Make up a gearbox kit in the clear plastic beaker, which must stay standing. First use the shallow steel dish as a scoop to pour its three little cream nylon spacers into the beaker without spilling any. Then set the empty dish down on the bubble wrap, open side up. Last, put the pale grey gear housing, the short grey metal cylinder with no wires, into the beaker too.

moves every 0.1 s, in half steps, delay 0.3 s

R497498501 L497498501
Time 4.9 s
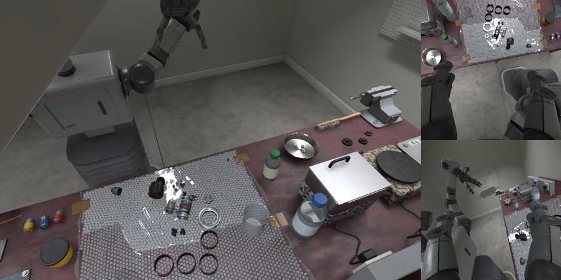C546 R375578361592507538533537413126t500425646i512574647m488574647e277656348 L471581431505590457400502491126t500575645i512426647m488426647e467591527

hold
R497500501
Re497500509 Le503492503
Re494496517 L497498501e506486508
Re491492520 L499498504e507482511
Re490494522 Le507484511
Re489494524 L497500501e509480512
Re490490528 Le508476513
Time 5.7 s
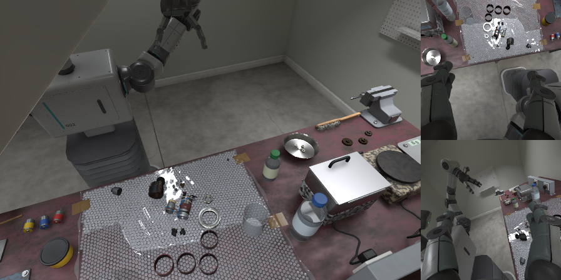C546 R375578361592507538533537413126t500425646i512574647m488574647e276656350 L471581431505590457400502491126t500575645i512426647m488426647e468589528

Re487488531 Le508474513
Re487486531 Le507474515
Re487486531 Le507474515
Re489484532 Le507474515
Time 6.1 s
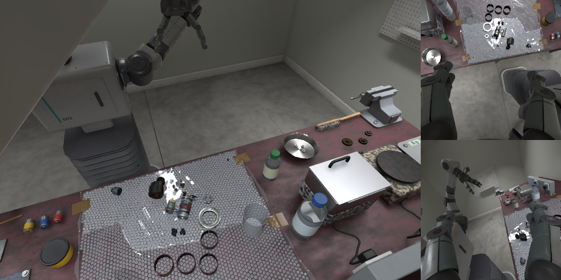C546 R375578361592507538533537413126t500425646i512574647m488574647e274654355 L471581432505590457400502491126t500575645i512426647m488426647e469586532

Re489484532 Le507474515
Re489482532 Le505474515
Re487480531 Le504472514
Re487480530 Le502472513
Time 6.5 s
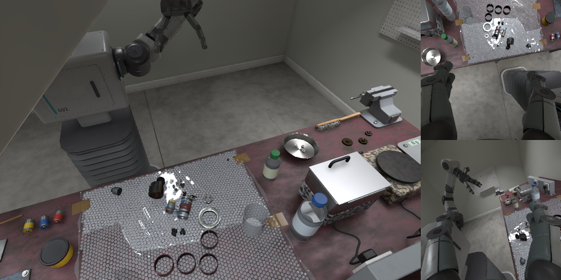C546 R375578361592507538533537413126t500425646i512574647m488574647e271651361 L471581431505590457400501491126t500575645i512426647m488426647e470581535

Re489480530 L497496501e501472515
Re492480529 Le499470515
Re491480525 Le498472512
R497498501e493484521 Le499478510
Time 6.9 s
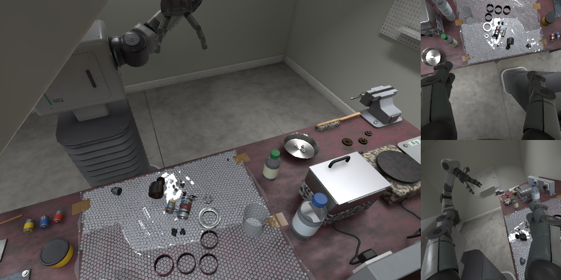C546 R375578361592507538533537413126t500425646i512574647m488574647e269647368 L471581431505590457400501491126t500575645i512426647m488426647e471575538

R497496501e495486515 L497496501e499482508
Re496488511 Le500486506
hold
Re499494504 L497494503e499494504
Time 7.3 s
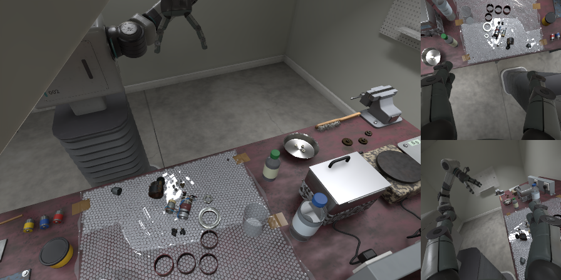C546 R375578361592507538533537413126t500425646i512574647m488574647e267643373 L471581431505590457400501491126t500575645i512426647m488426647e471570541

L497496503
hold
hold
hold
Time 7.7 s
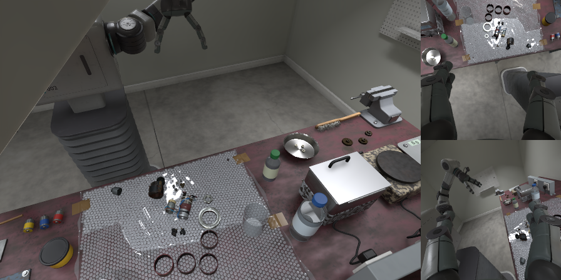C546 R375579361592507538533537413126t500425646i512574647m488574647e266641375 L471581431505590457400502491126t500575645i512426647m488426647e471567542

L503502503497496501500t500499500i500501500m500501500
L511508504497492503500t500493500i500507500m500507500
L523518506494486504500t500488500i500512500m500512500
L534528506494480506500t500489500i500511500m500511500
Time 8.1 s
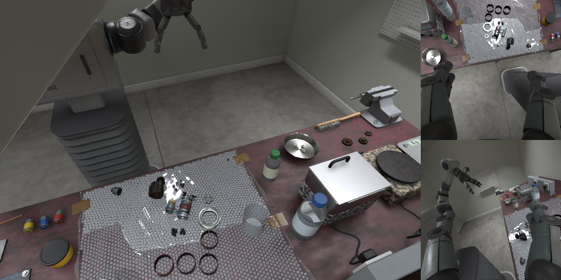C546 R375578361592507538533537413126t500425646i512574647m488574647e266641375 L471581431505590457400502491126t500575645i512426647m488426647e470567542

L547540506490474509500t500491500i500511500m500511500
L557546507488468511500t500493500i500511500m500511500
L561550509487466512500t500495500i500511500m500511500
L561552509487466512500t500495500i500511500m500511500
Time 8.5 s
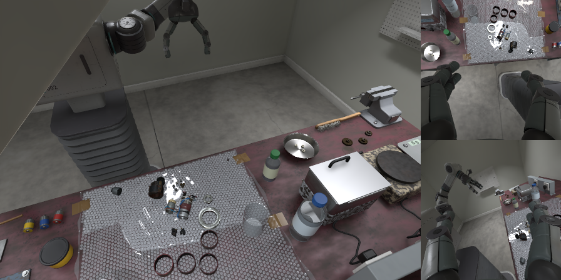C546 R375578361592507538533537413126t500425646i512574647m488574647e266641375 L477587432507589454402497479108t500563646i512439647m488439647e467569545

L561554507487464512500t500493500i500511500m500511500
L563554507487464512500t500492500i500511500m500511500
L561552509489464513500t500491500i500511500m500511500
L563552507487464512500t500491500i500512500m500512500
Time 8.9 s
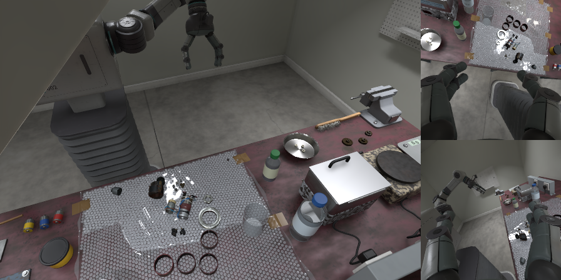C546 R375578361592507538533537413126t500425646i512574647m488574647e266641375 L491598433511585448411485457087t500556646i512452647m488452647e461572550

L561552507487464512500t500491500i500512500m500512500
L561552507487464512500t500492500i500512500m500512500
L561552509488466511500t500491500i500513500m500513500
L561554507487466512500t500489500i500513500m500513500
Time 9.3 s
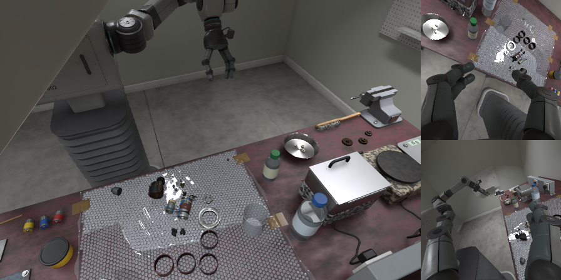C546 R375578361592507538533537413126t500425646i512574647m488574647e266641375 L505610434516582444428472437063t500545646i512465647m488465647e459573552

L561554507487464512500t500488500i500506500m500506500
L561554507487462512500t500487499i500505499m500505499
L561552507487464512500t500487499
L561552507487466512500t500496499i500505499m500505499
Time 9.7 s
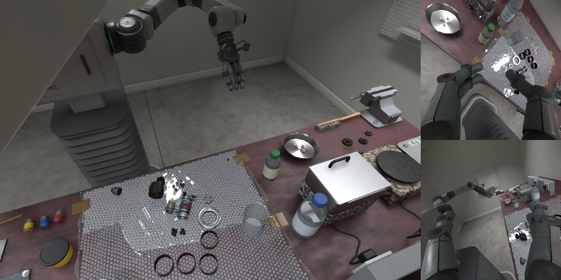C546 R375578361592507538533537413126t500425646i512574647m488574647e266641375 L519622435523578442449459424037t500533646i512480647m488480647e460573552

L561552507489464513500t500491496i500510497m500510497
L561552507489464513500t500496500i500500501m500500501
L561552507487464512500t500495499i500502499m500502499
L561554507487464512500t500490497i500506498m500506498e534508476
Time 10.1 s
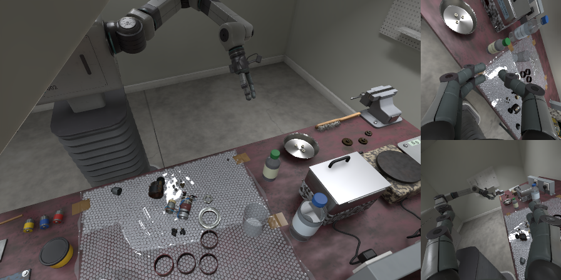C546 R375578361592507538533537413126t500425646i512574647m488574647e266641375 L532634436530576442474448418021t500522645i512484646m488484646e465573548

L561552507488464511500t500502501i500498500m500498500e539510469
L562552505488464511500t500503503i500495502m500495502
L562550505487464512500t500505503
L562554505487464512500
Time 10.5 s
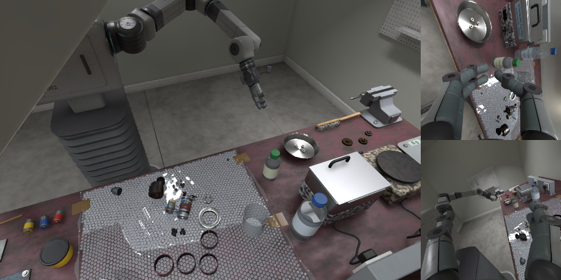C546 R375578361592507538533537413126t500425646i512574647m488574647e266641375 L546646437538574445501440420006t500513643i512490644m488490644e472573543

L556552503487464512500
L552556502489464513500
L545556499489464513500
L536554496488466511500
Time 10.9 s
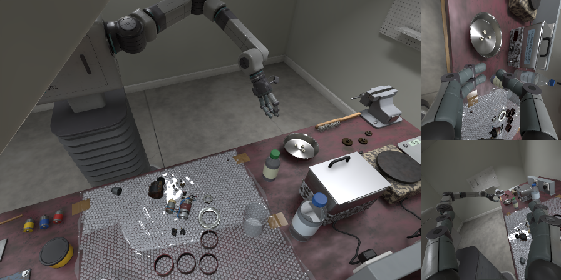C546 R375578361592507538533537413126t500425646i512574647m488574647e266641376 L560658437545573449526435429017t500518646i512484647m488484647e480575536

L524548493490470509500
L515538493491476507500
L508528494494482506500
L503516497496488505500
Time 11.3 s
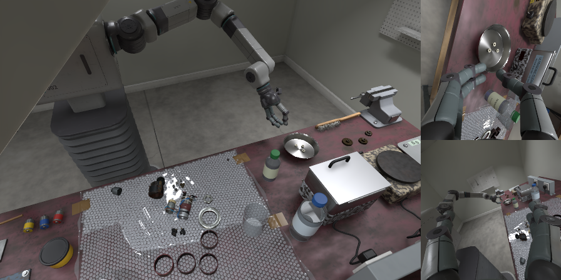C546 R375578361592507538533537413126t500425646i512574647m488574647e266641376 L569671437550574454549433444017t500518646i512484647m488484647e488577526

L501504498
hold
hold
hold
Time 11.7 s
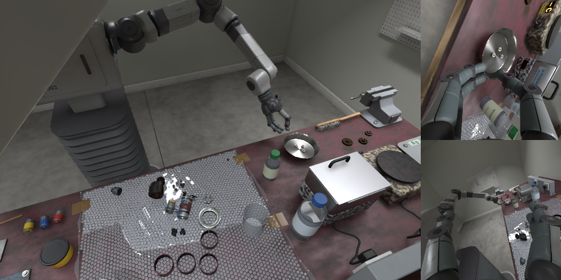C546 R375578361592507538533537413126t500425646i512574647m488574647e266641376 L571677435552574457557433453017t500518646i512484647m488484647e492579520

hold
hold
L495492502
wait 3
L499504502
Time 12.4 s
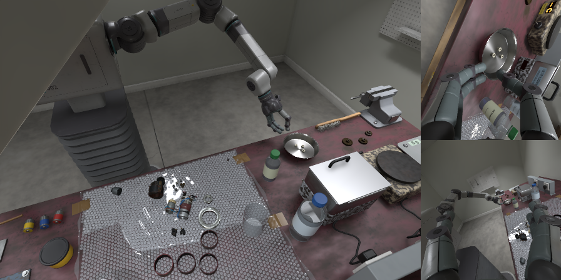C546 R375578361592507538533537413126t500425646i512574647m488574647e266641376 L571677435552574458558433453017t500518646i512484647m488484647e492579520

L502512501
L504524499
L509532499
L510538497
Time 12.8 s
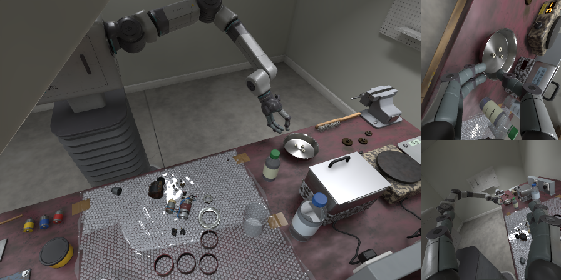C546 R375578361592507538533537413126t500425646i512574647m488574647e266641376 L571677436552574458558433453017t500518646i512484647m488484647e492579520

L510540495
L508536494
L508528494
L506518496
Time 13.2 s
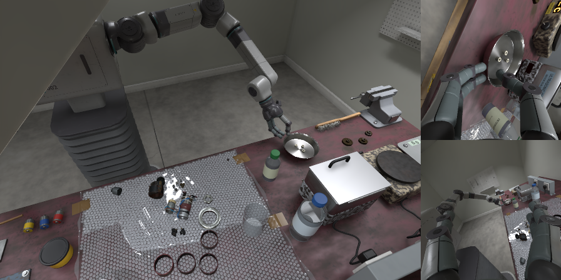C546 R375578361592507538533537413126t500425646i512574647m488574647e266641376 L574685435552574457558433453017t500518646i512484647m488484647e494583516

L503510497
hold
hold
hold
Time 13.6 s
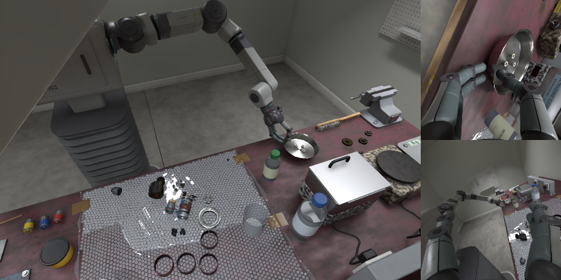C546 R375578361592507538533537413126t500425646i512574647m488574647e266641376 L576691433552574458558433453017t500518646i512484647m488484647e496587512

Lt500495500i500506500m500506500
hold
Lt500495500i500506500m500506500
Lt500495500i500506500m500506500
Lt500495500i500506500m500506500
Lt500499500i500503500m500503500
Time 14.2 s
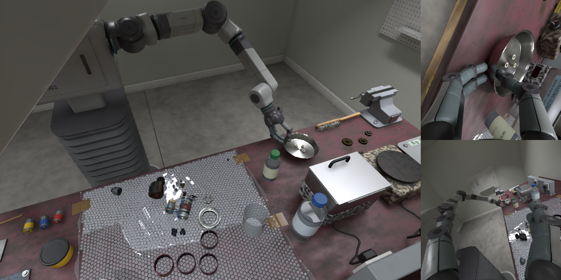C546 R375578361592507538533537413126t500425646i512574647m488574647e266641376 L576692433552574458558433453010t500514646i512487647m488487647e496588512

Lt500492496i500505497m500505497
Lt500483490i500512493m500512493
Lt500474485i500518490m500519490
hold
Lm500518491
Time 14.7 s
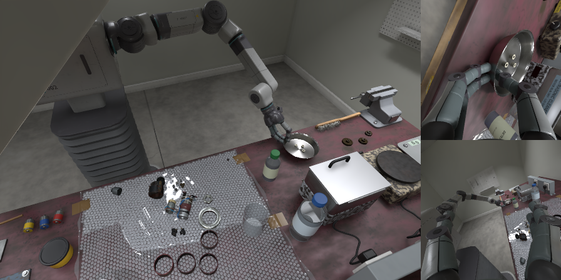C546 R375578361592507538533537413126t500425646i512574647m488574647e266641376 L576692433552574458558433453002t500511646i512493647m488492647e496588512

L497492501
L497486501
L496474499499498497500
L494460498
L493444495498498499500e491484518
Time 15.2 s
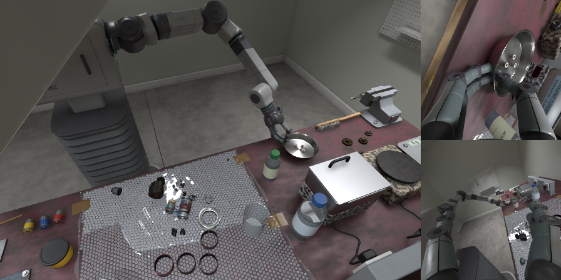C546 R375578361592507538533537413126t500425646i512574647m488574647e266641376 L576692433551575458558433453000t500509645i512494646m488494646e496588512

L490424492e486480527
L488408485498496499500e484476528
L483398481499496502500
L481392474499494502500
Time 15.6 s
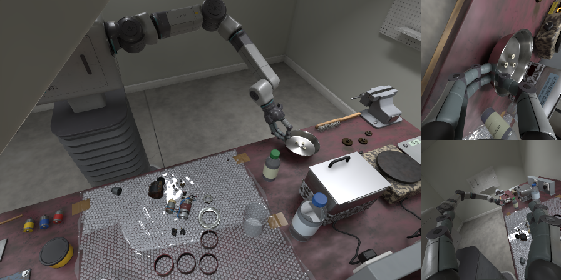C546 R375578361592507538533537413126t500425646i512574647m488574647e266641376 L575685433552575458558433453000t500509645i512494646m488493646e495585514

L478394471497494503500
L474398461497492503500
L466406452495490507500
L458416439495488509500
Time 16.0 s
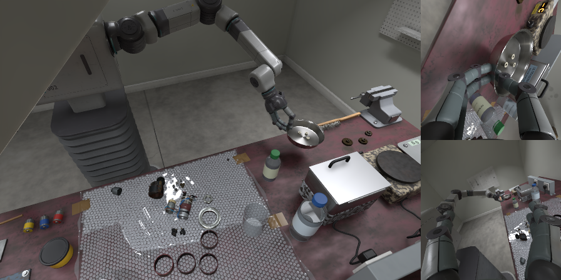C546 R375578361592507538533537413126t500425646i512574647m488574647e266641375 L573666429552575460561434455000t500509645i512494646m488494646e492579520

L453426428494486511500
L446434417493482513500
L443444414493482513500
L441454409491482514500
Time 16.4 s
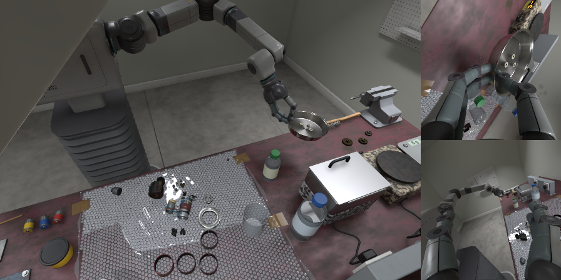C546 R375578361592507538533537413126t500425646i512574647m488574647e266641375 L566647419551577462567437461000t500509645i512494646m488494646e491577520

L442464407488482517500
L440476407485480518500
L438486406483480517500
L435492403483480517500
